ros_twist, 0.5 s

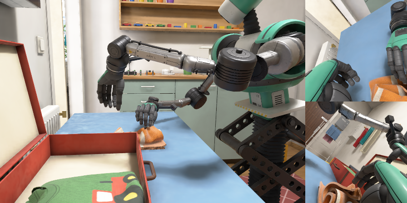R 524 87 60, 19 74 -64, 16 62 76, 38, tips 15 20 124, 21 73 125, 4 73 125, -13 74 122, -27 75 109. L 648 120 152, 0 0 -100, -32 95 0, 41, tips 15 -19 124, 21 -75 126, 4 -74 125, -12 -75 122, -28 -77 109. Base. Camera 630 948 304, -13 -98 -17, -99 13 1

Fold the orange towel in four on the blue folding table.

right_twist: {linear: {x: -0.005, y: 0.001, z: -0.006}, angular: {x: 0.00, y: 0.00, z: 0.00}}
right_gripper: {position: 0.025}
right_thumb: {thumb_x: 0.000, thumb_y: 0.014, thumb_z: 0.000}
right_index: {index_x: 0.000, index_y: -0.015, index_z: 0.000}
right_middle: {middle_x: 0.000, middle_y: -0.014, middle_z: 0.000}
right_ring: {ring_x: 0.000, ring_y: -0.017, ring_z: 0.000}
right_little: {little_x: 0.000, little_y: -0.013, little_z: 0.000}
left_twist: {linear: {x: 0.000, y: 0.000, z: 0.000}, angular: {x: 0.00, y: 0.00, z: 0.00}}
left_gripper: {position: 0.041}
left_thumb: {thumb_x: 0.000, thumb_y: 0.000, thumb_z: 0.000}
left_index: {index_x: 0.000, index_y: 0.000, index_z: 0.000}
left_middle: {middle_x: 0.000, middle_y: 0.000, middle_z: 0.000}
left_ring: {ring_x: 0.000, ring_y: 0.000, ring_z: 0.000}
left_little: {little_x: 0.000, little_y: 0.000, little_z: 0.000}
cmd_vel: {linear: {x: 0.000, y: 0.000}, angular: {z: 0.000}}
